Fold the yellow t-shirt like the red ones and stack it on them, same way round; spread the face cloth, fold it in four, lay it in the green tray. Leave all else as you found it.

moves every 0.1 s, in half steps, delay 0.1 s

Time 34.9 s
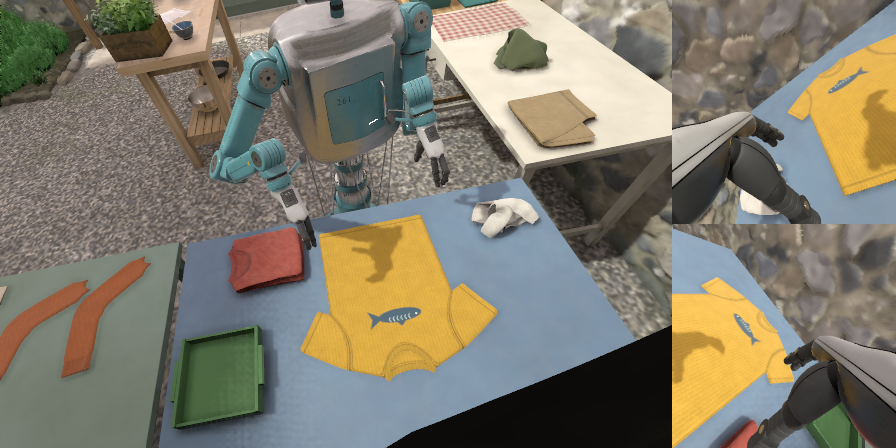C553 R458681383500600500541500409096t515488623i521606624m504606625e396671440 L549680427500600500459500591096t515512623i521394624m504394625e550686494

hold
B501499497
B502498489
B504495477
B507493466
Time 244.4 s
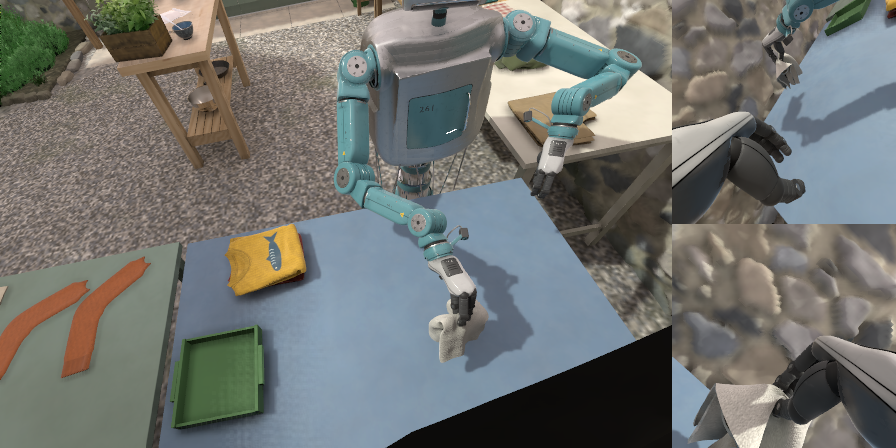C553 R551683316513582444518442420004t505529624i521545624m501551628e494673418 L620685407499600495535505593036t515479624i521428625m504427625e685648478

hold
hold
hold
hold
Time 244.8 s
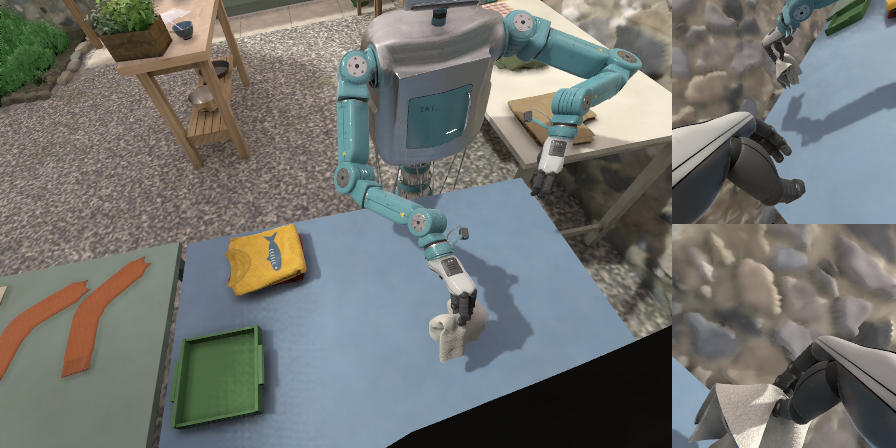C553 R551683317513582444518442420004t505529624i521545624m501551628e494674418 L620685407499600495535505593036t515479624i521428625m504427625e685648478

hold
hold
hold
hold
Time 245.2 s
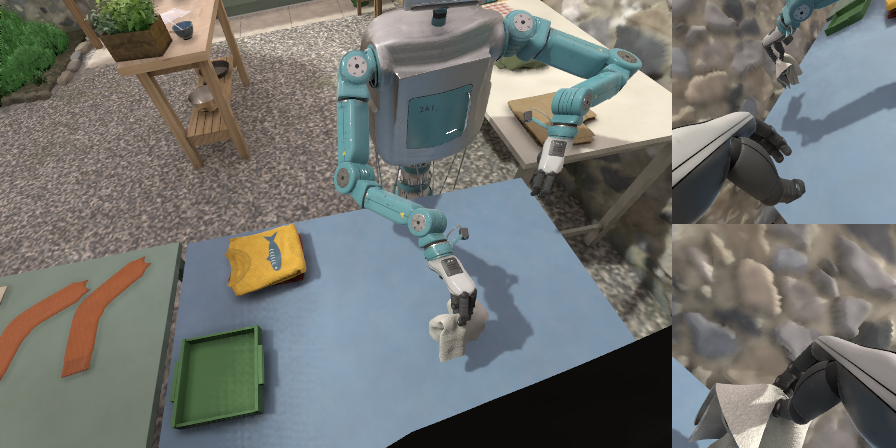C553 R551683317513582444518442420004t505529624i521545624m501551628e494674418 L620685407499600495535505593036t515479624i521428625m504427625e685648478

hold
hold
hold
hold
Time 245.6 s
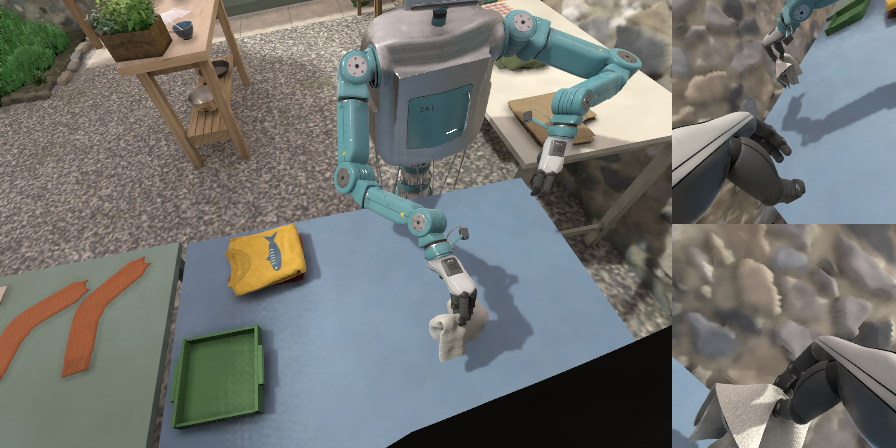C553 R551683317513582444518442420004t505529624i521545624m501551628e494674418 L620685407499600495535505593036t515479624i521428625m504427625e685648478

hold
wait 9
R500514500
R499528503
R500536504
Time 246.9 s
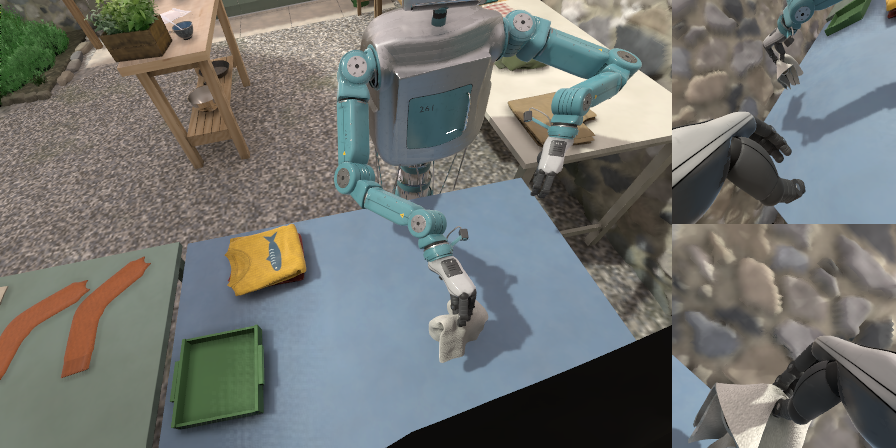C553 R551685317513582444519442420004t505529624i521545624m501551628e495674419 L620685407499600495535505593036t515479624i521428625m504427625e685648478

R499536503
R499534503
R499534503501500502500
R499534503
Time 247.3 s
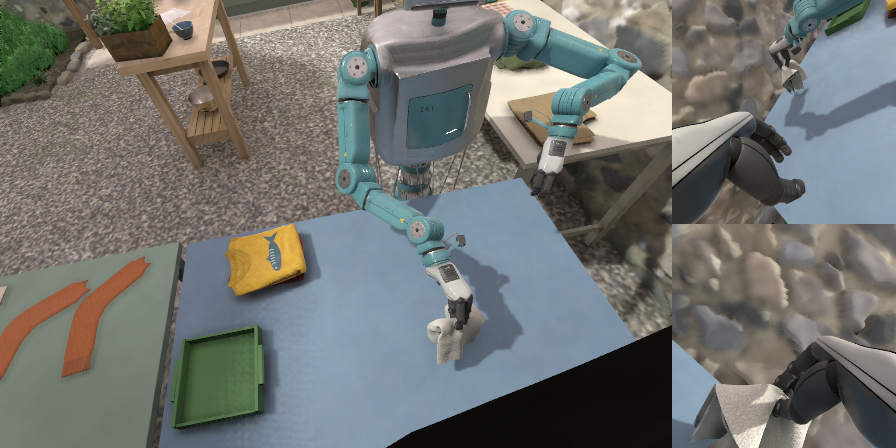C553 R551694317513582444519443420004t505529624i521545624m501551628e496677421 L620685407499600495535505593036t515479624i521428625m504427625e685648478

R498532505
R496530518
R494526528499502498500
R492522533497502499500
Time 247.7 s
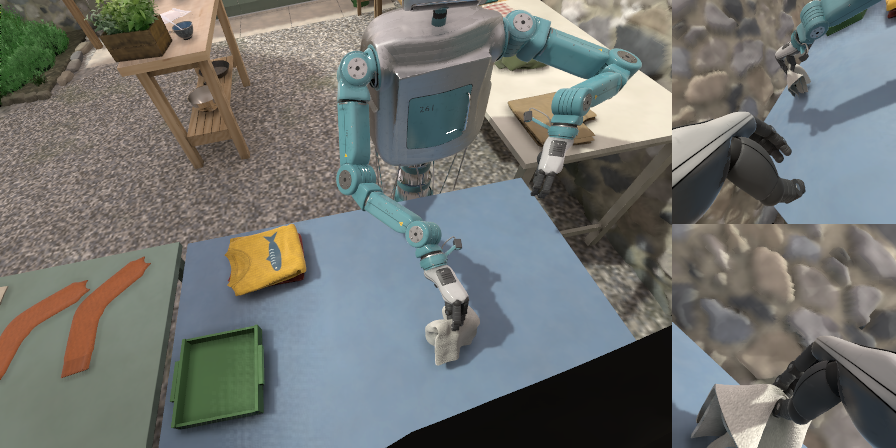C553 R550700321513582444519443420004t505529624i521545624m501551628e495681425 L620685407499600495535505593036t515479624i521428625m504427625e685648478

R493522535497500499500
R490520534497500499500
R490518534497500499500
R490516534497500499500
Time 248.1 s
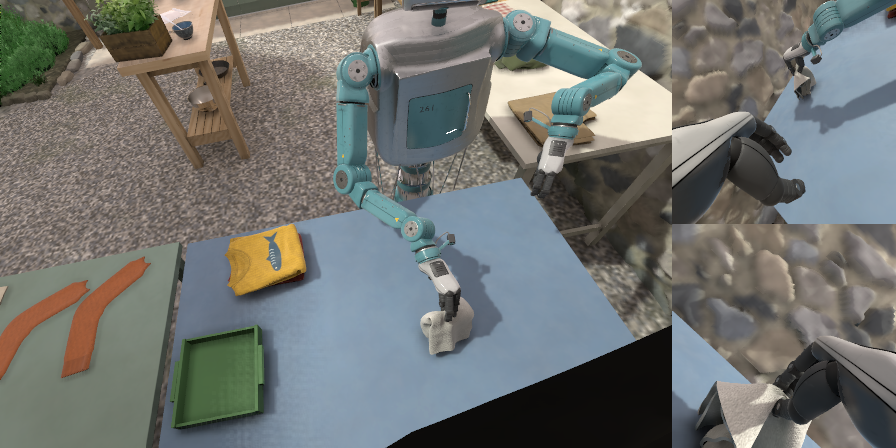C553 R548704327513581443518441421004t505529624i521545624m501551628e492685430 L620685407499600495535505593036t515479624i521428625m504427625e685648478

R492516533496500500500e481516530
R492516533
R492516533497500499500
R490518534496500497500
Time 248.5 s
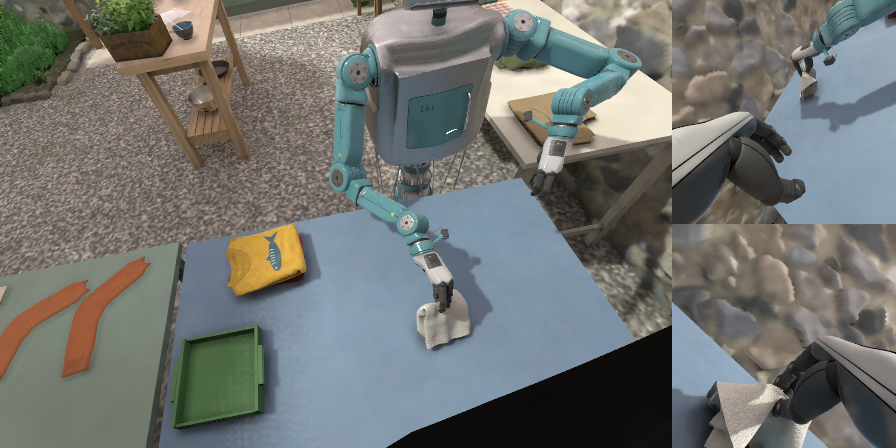C553 R546708335513579441518439423004t505529624i521545624m501551628e489689437 L620685407499600495535505593036t515479624i521428625m504427625e685648478

R490518534
R490520534497500499500
R492520533496500500500
R492520533
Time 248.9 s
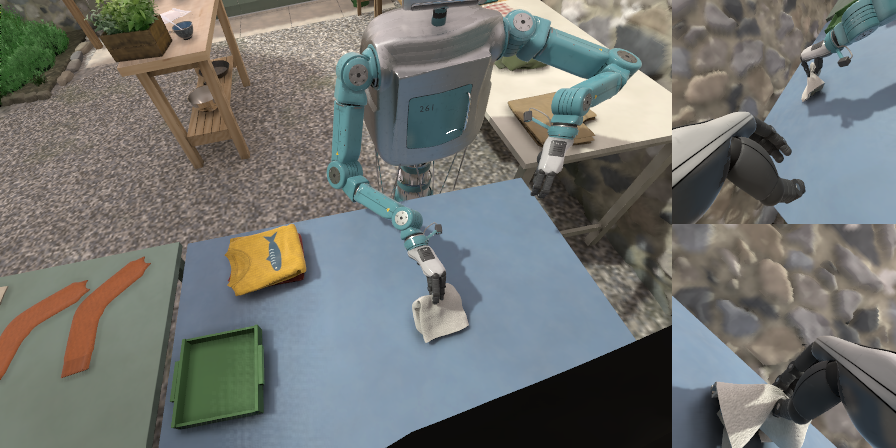C553 R544712342514578439518437424004t505529624i521545624m501551628e486693444 L620685407499600495535505593036t515479624i521428625m504427625e685648478

R492518533497502499500
R493518530
R494518528
R493516526
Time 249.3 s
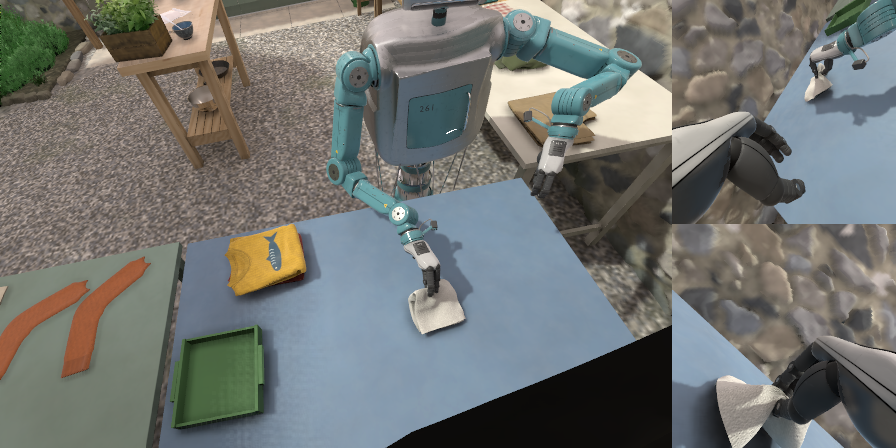C553 R543715349514577438517436425004t505529624i521545624m501551628e485696452 L620685407499600495535505593036t515479624i521428625m504427625e685648478

R494516528
R496514527
R496514524
R496508515
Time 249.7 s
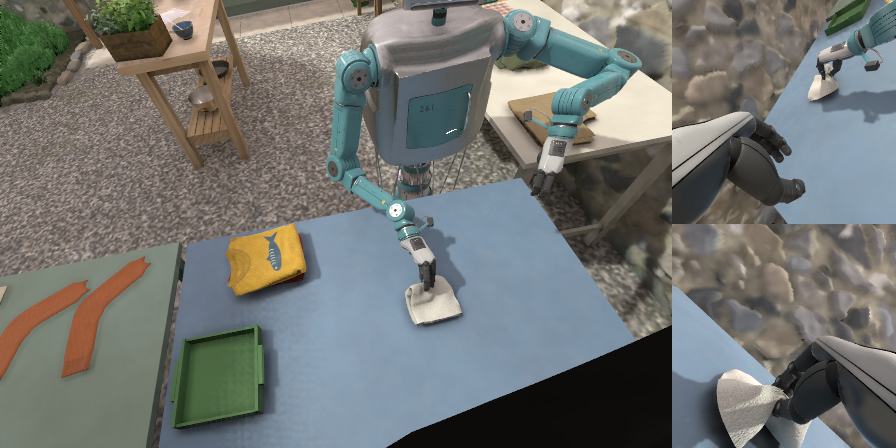C553 R542719354514577438517436425004t505529624i521545624m501551628e484698459 L620685407499600495535505593036t515479624i521428625m504427625e685648478

hold
hold
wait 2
R492506502500496500500
R486512503500494500500
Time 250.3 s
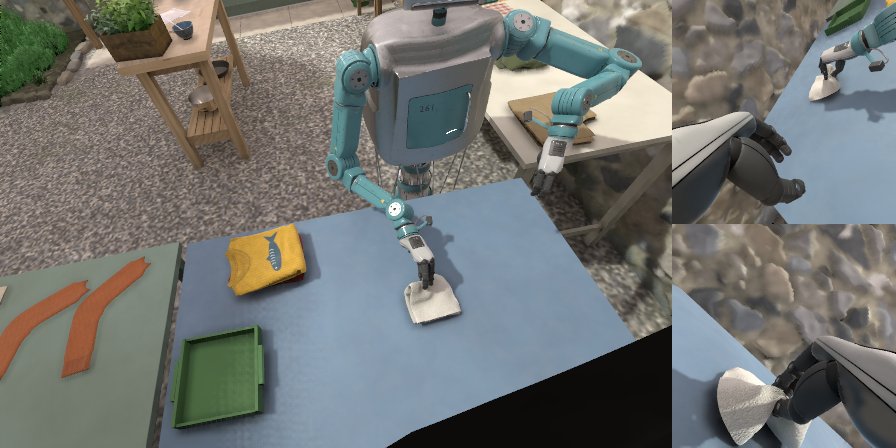C553 R541719356514577438517436425004t505529624i521545624m501551628e484698461 L620685407499600495535505593036t515479624i521428625m504427625e685648478

R482514505502494499500
R482512505502494499500
R482510505500492500500
R482512505501494502500
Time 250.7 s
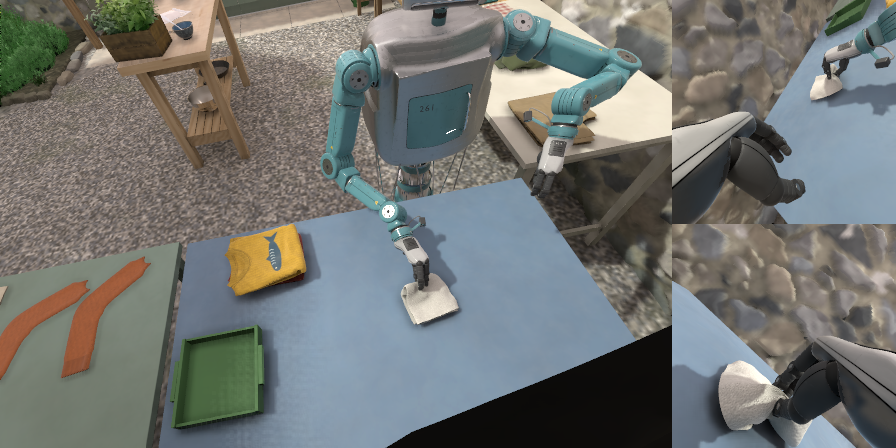C553 R538722357517577439521437426004t505529624i521545624m501551628e478697461 L620685407499600495535505593036t515479624i521428625m504427625e685648478

R482512505503494501500
R482510505503494501500
R480508505503494501500
R481508507503494501500
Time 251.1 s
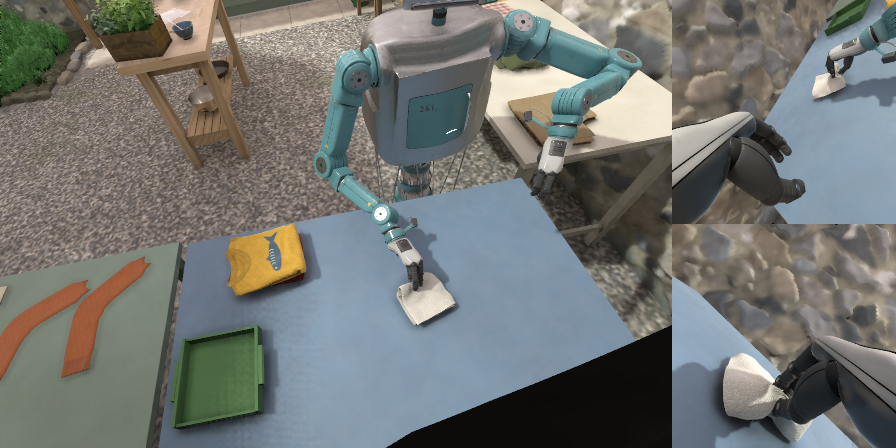C553 R534724358519578441525438426004t505529624i521545624m501551628e474695461 L620685407499600495535505593036t515479624i521428625m504427625e685648478

R483510506503494501500
R483510506503494501500
R484508508504494500500
R486506512
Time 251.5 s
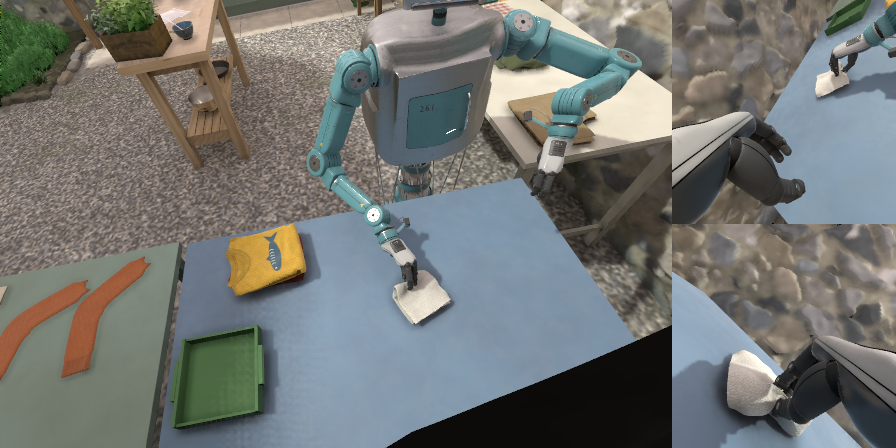C553 R531726359521579443529439426005t506529624i521545624m501551628e468693461 L620685407499600495535505593036t515479624i521428625m504427625e685648478

R485508514504498503500
R485508514504496503500
R487508513504496503500
R486508512
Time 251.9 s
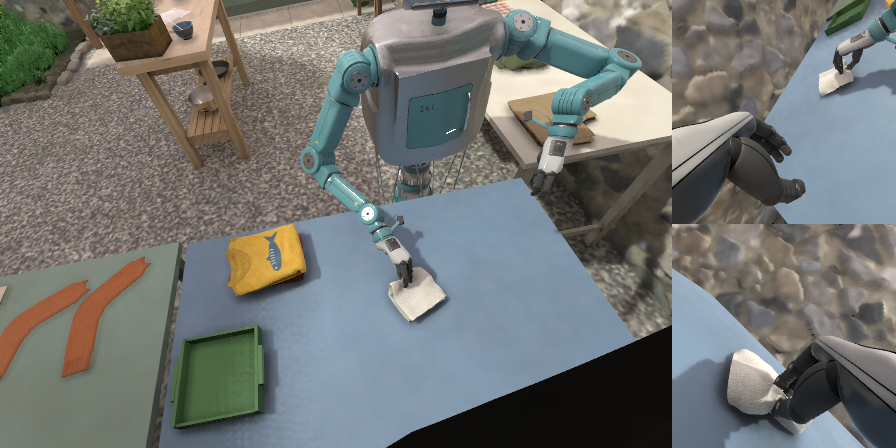C553 R527726362523581446532441426005t506529624i521545624m501551628e462690461 L620685407499600495535505593036t515479624i521428625m504427625e685648478

R490508507503500501500
R496508504503500501500
hold
hold
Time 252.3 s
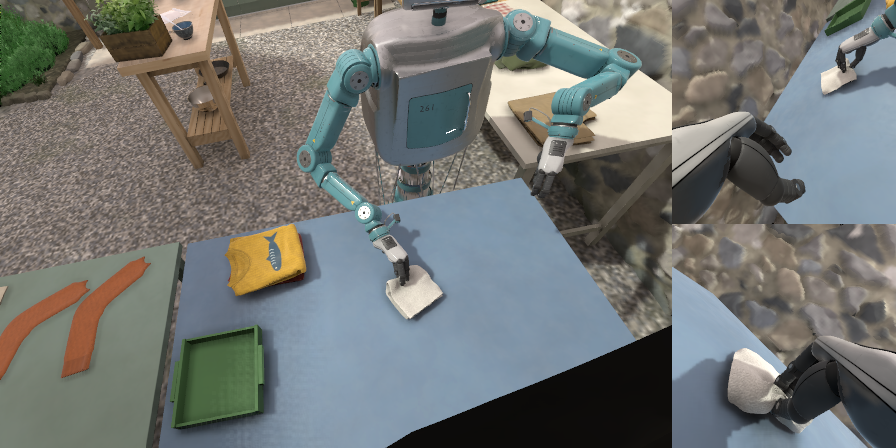C553 R526726364523582447532442425005t506529624i521546624m501551628e461689462 L620685407499600495535505593036t515479624i521428625m504427625e685648478

R498502501i498487493
R498500501503500501500t510521494i499496498m503495495
R498500501t509502499i500517503m502512498
Rt509489500i500528501m501520498e495496494
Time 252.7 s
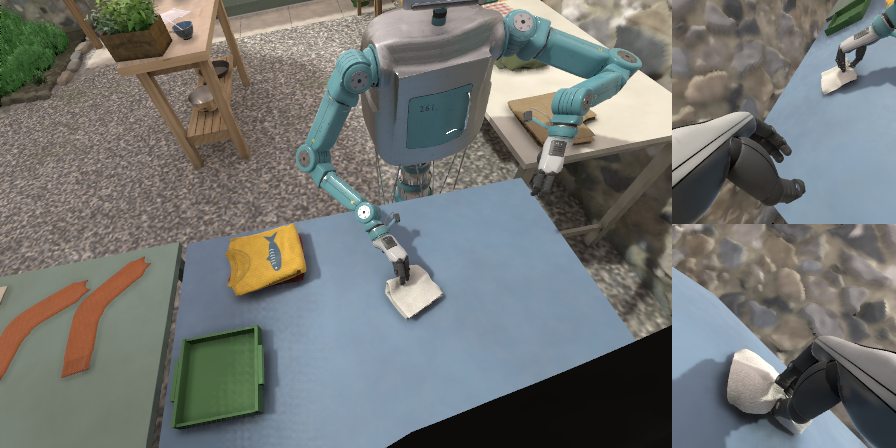C553 R526726364523582447533443425006t506529624i521547625m501552628e460688461 L620685407499600495535505593036t515479624i521428625m504427625e685648478

Rt508486500i499523500m502521498
R502500499t505485500i499521497m502517498
Rt502494500i500508499m501507499
Rt500499500i501502500
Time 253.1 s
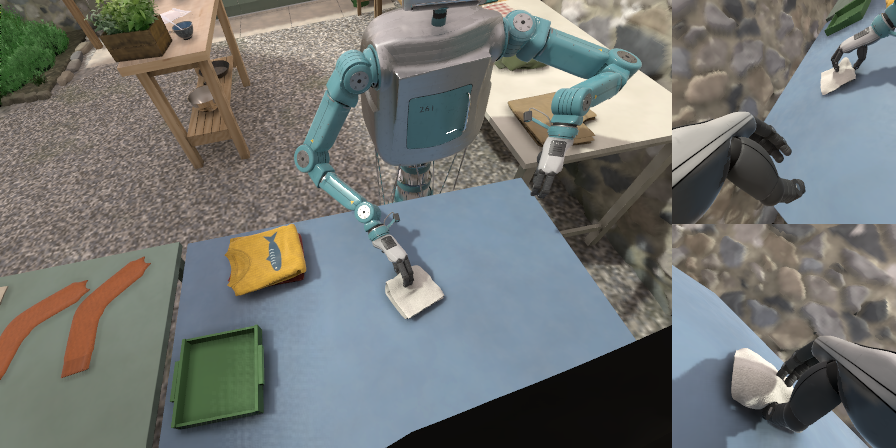C553 R526726364523582448533443424042t515518624i521575625m504575625e459688461 L620685407499600495535505593036t515479624i521428625m504427625e685648478

Rm500499501
hold
Ri500499500
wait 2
R496482509503502501500
R492464520
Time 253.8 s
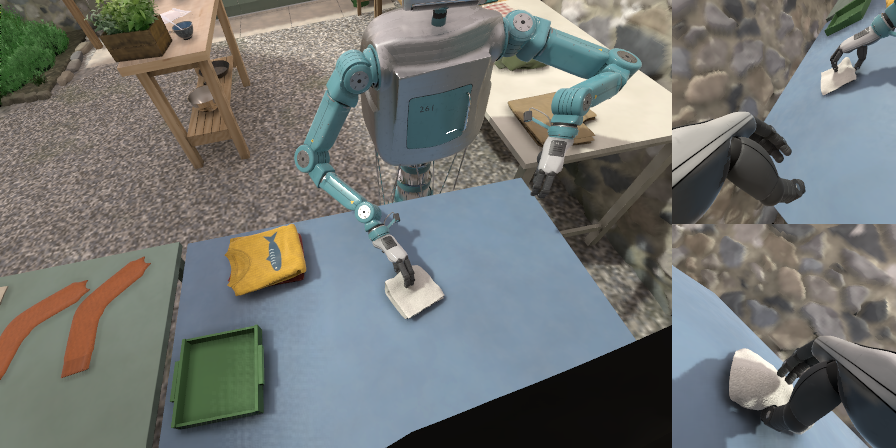C553 R526726364523582448533443424045t516517624i521576625m504577626e459688461 L620685407499600495535505593036t515479624i521428625m504427625e685648478

R490458525503500501500
R490458525504500503500
R490458521509500504500
R491460518514500506500
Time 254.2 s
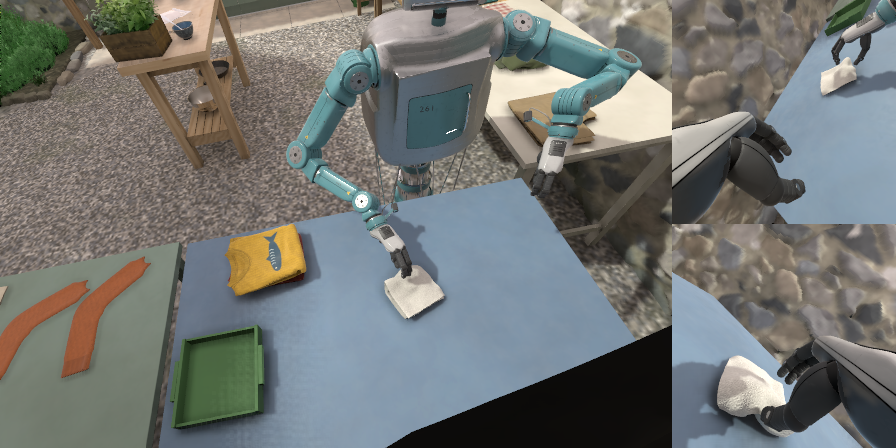C553 R524717369521584450533446422045t516517624i521576625m504577626e450681460 L620685407499600495535505593036t515479624i521428625m504427625e685648478

R493460517514500506500
R494462519516500505500
R493460517517500507500
R492462515515500508500
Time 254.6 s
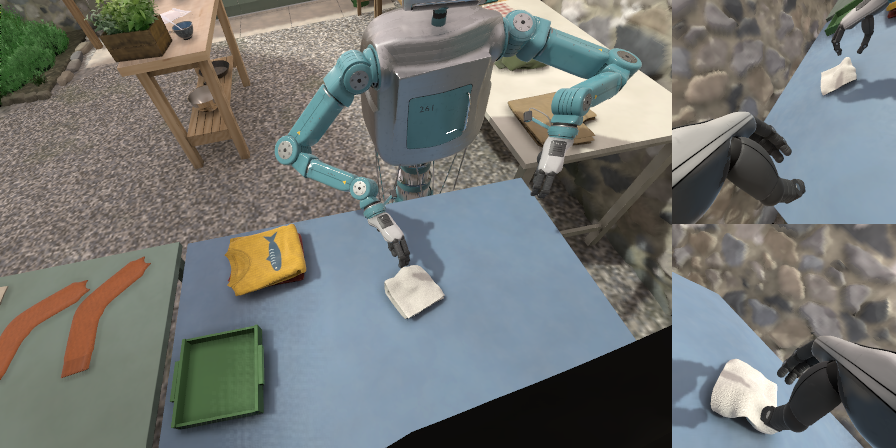C553 R522710373517589459534455417045t516517624i521576625m504577626e446674456 L620685407499600495535505593036t515479624i521428625m504427625e685648478

R496478511509500504500
hold
R500500500
hold
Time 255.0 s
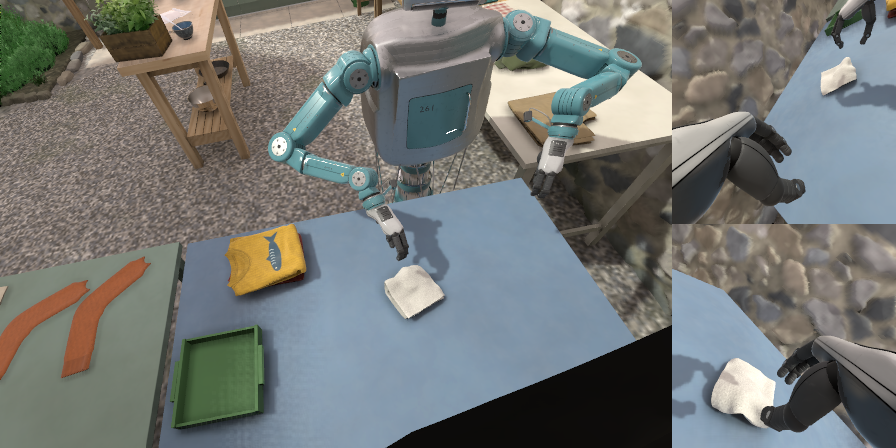C553 R521705376514593465536462414045t516517624i521576625m504577626e443669452 L620685407499600495535505593036t515479624i521428625m504427625e685648478

R499500498502502499500t500497500i500503500m500503500
R500502491506514499500e514510488
R500504482509526500500
R502504477512530501500
R503506479514532502500
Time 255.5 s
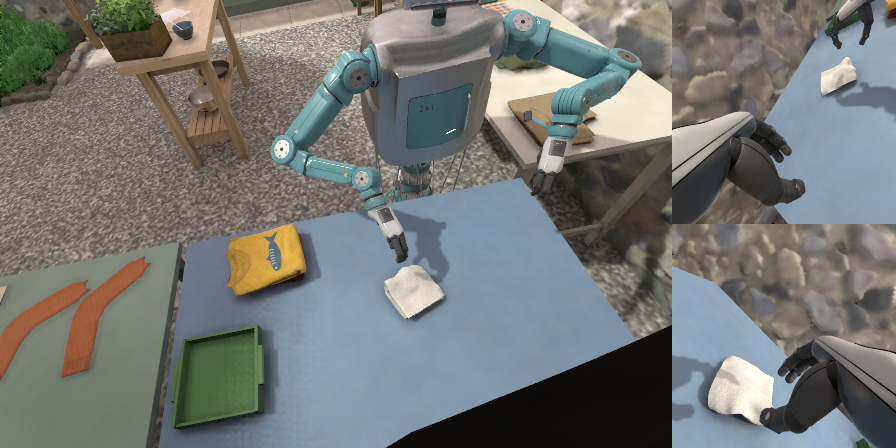C553 R521705374511594468527466410050t515515624i521579625m504579626e446672450 L620684407499600495535505593036t515479624i521428625m504427625e685648478

R501506479513532503500
R501506479512532501500
R501504479512532501500
R501504479512532501500
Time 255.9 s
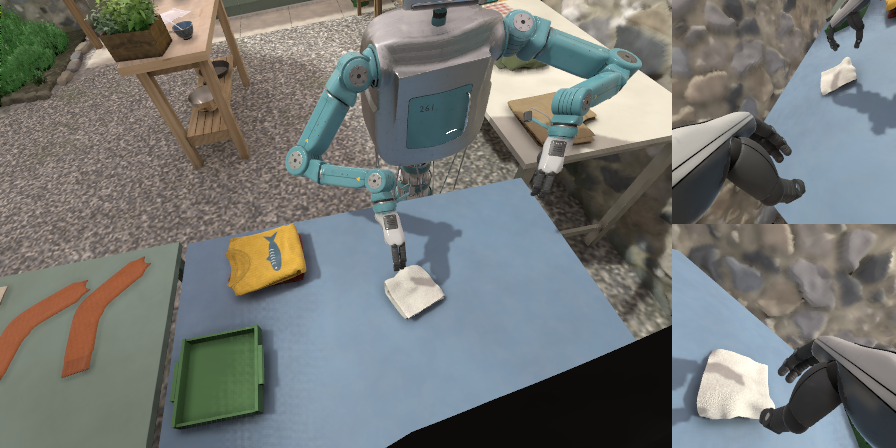C553 R521707369504597475505475403050t515514624i521579625m504579626e457679445 L620685407499600495535505593036t515479624i521428625m504427625e685648478

R501504479512532501500
R501506479513532500500
R501506479513532500500
R500504478512532501500
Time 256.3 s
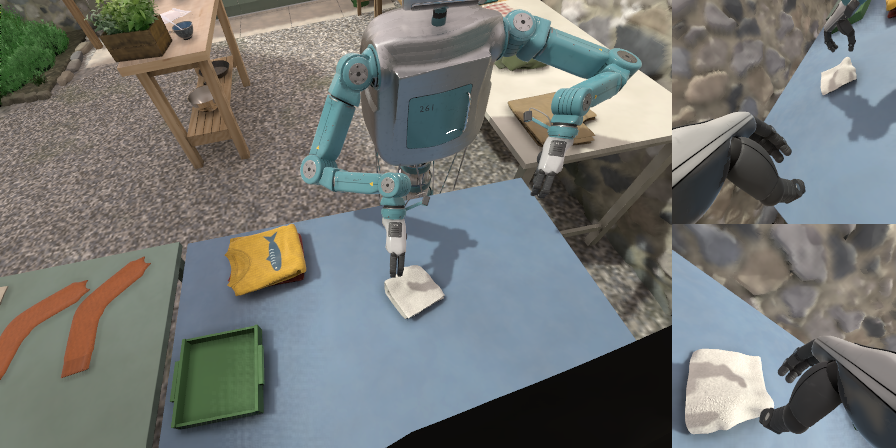C553 R521708365499599485481485403050t515514624i521579625m504579626e468683439 L620685407499600495535505593036t515479624i521428625m504427625e685648478

R500506478511532499500
R499512480511530495500
R497514481510530493500e532498479
R497512481510532493500
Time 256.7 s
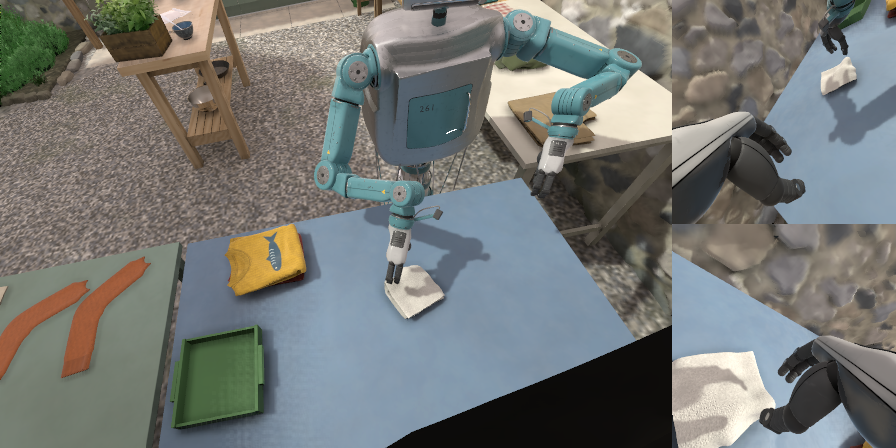C553 R520710361499600494459494409050t515514624i521579625m504579626e479684434 L620685407499600495535505593036t515479624i521428625m504427625e685648478

R497512481510532493500
R496512479509532491500
R495512480507532492500
R495512482508532494500
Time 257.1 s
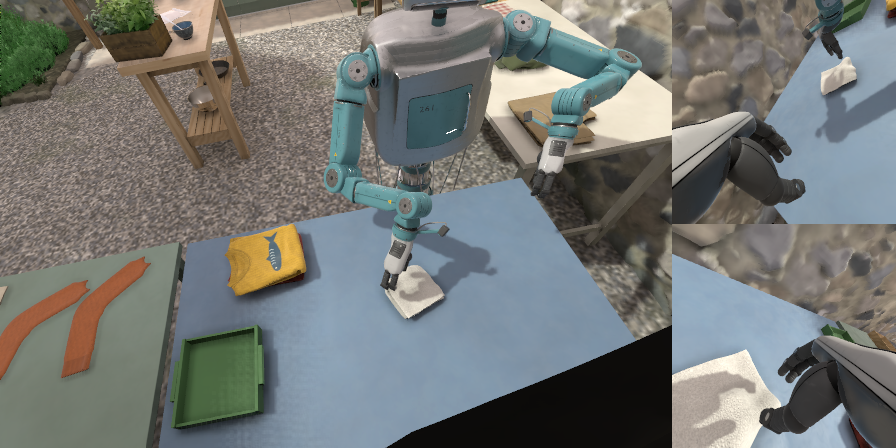C553 R520712357504600501438504421050t515514624i521579625m504579626e486683429 L620685407499600495535505593036t515479624i521428625m504427625e685648478

R497512481510532493500
R496514479510530493500
R496514479510530493500
R496514484508530494500
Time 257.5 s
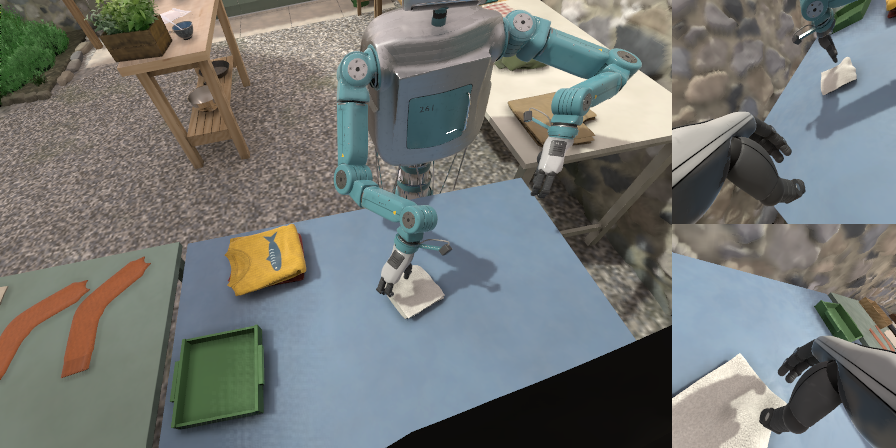C553 R519715353511599507422513439050t515514624i521579625m504579626e494681425 L620685407499600495535505593036t515479624i521428625m504427625e685648478

R497532490504518496500
R501546497502506499500
R500534500
hold
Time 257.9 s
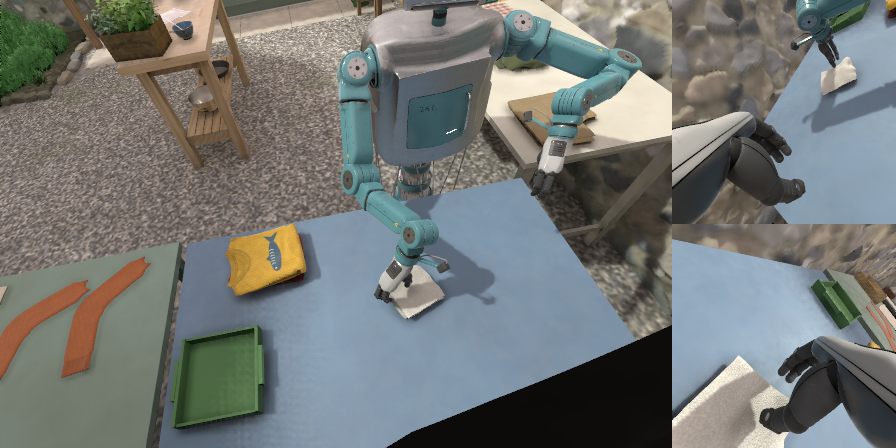C553 R519722351515598509415518451050t515514624i521579625m504579626e499679423 L620685407499600495535505593036t515479624i521428625m504427625e685648478

hold
hold
R500504500
R500508500
